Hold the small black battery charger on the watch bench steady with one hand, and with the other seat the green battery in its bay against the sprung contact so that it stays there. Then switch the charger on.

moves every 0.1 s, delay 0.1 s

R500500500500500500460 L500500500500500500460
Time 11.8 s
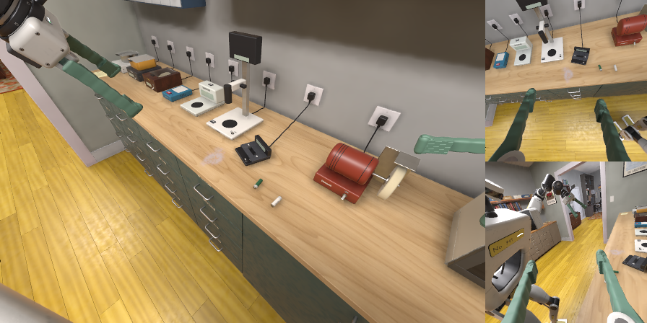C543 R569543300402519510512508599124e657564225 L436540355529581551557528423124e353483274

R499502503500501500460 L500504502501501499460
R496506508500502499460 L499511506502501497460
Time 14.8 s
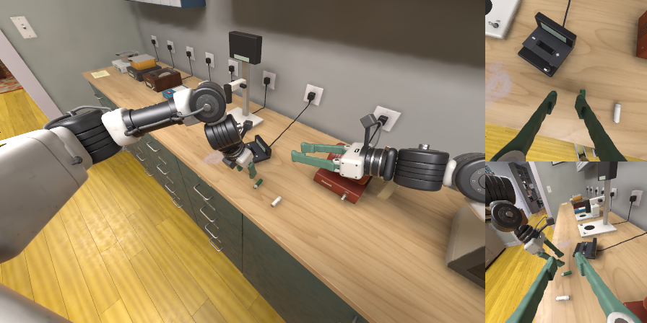C543 R539585360427535559565507576040e631585255 L507623374522592532580502440040e421554339

L527500488492496504500e539474505
L515499493495498502500e522483502
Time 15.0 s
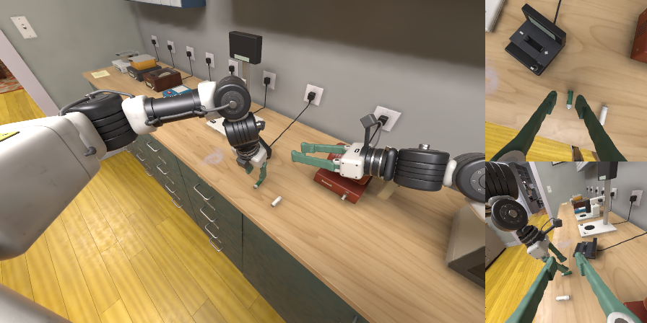C543 R539585360427535559565507576040e630585256 L514623371517595526582501443040e429548341

L506499497e508494500
R499500500 Le501499500
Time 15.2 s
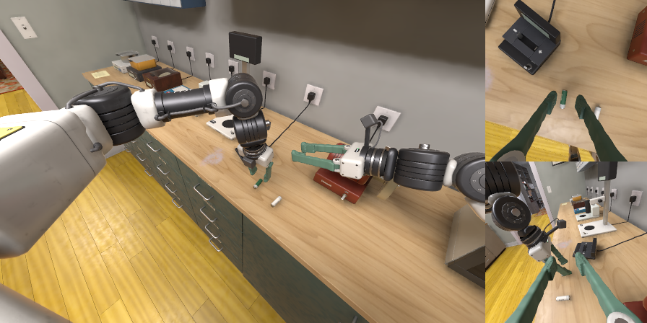C543 R539585360427535559565507576040e631586255 L515623371517595526582500443040e432546341

L500500500
hold
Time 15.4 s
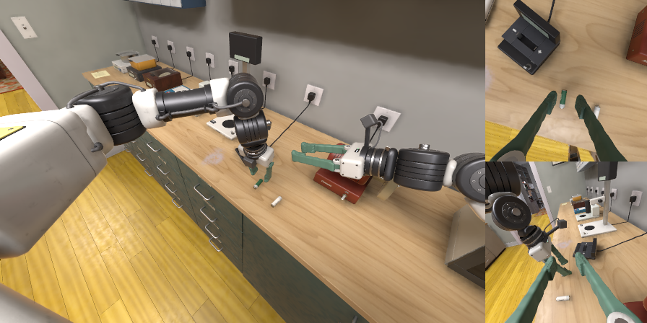C543 R539585360427535559565507576040e631585255 L515623370517595526582500443040e432546341

L500504500500500500489
L499510501e497498500
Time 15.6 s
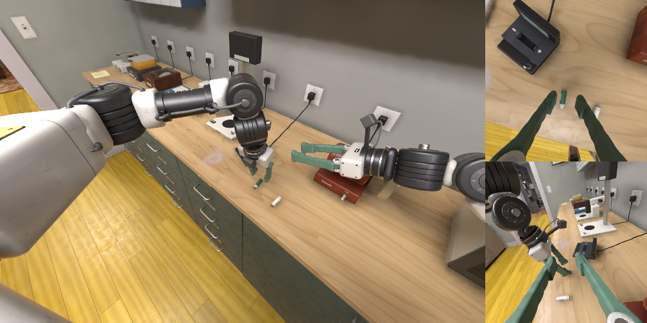C543 R539585360427535559565507576040e631585256 L515623371517595526582500443040e432546341

L498518502e496495501
L497523503500500499500e496496501
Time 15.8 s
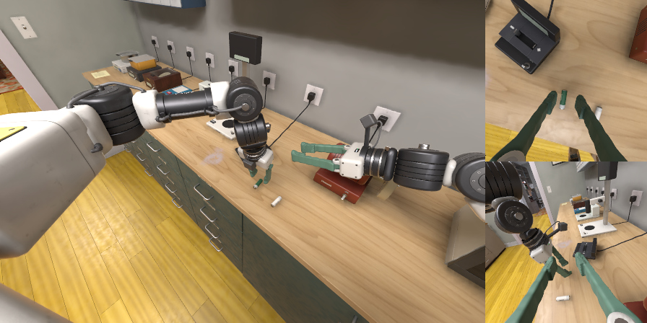C543 R539585360427535559565507576040e631585256 L515627371517595526582500443030e432545341

L498523502e496501500
L499516502
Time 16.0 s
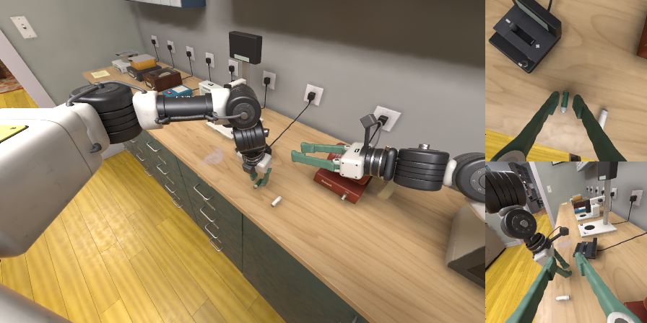C543 R539585360427535559565507576040e631585256 L514632371518595525582500443029e431545341

L499510500
hold
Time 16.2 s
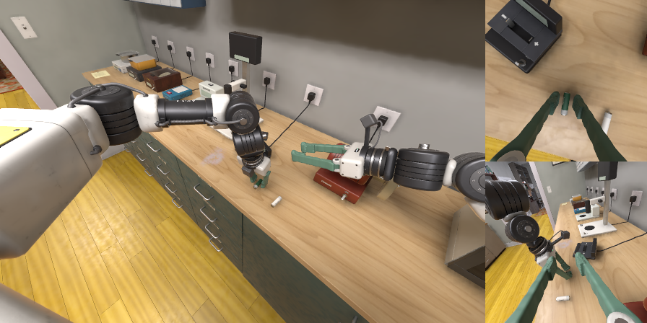C543 R539585360427535559565507576040e631585255 L514635372518595525582500443029e431546341

hold
hold
L500500500500500500471
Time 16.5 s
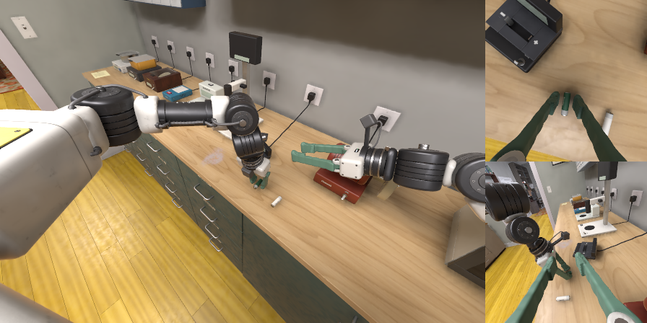C543 R539585360427535559565507576040e631585256 L514635371518595525582500443029e431547341

hold
hold
hold
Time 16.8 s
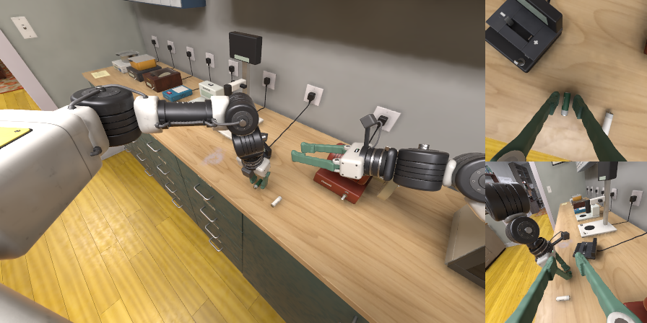C543 R539585360427535559565507576040e631585255 L514635372518595525582500443023e431547341

hold
hold
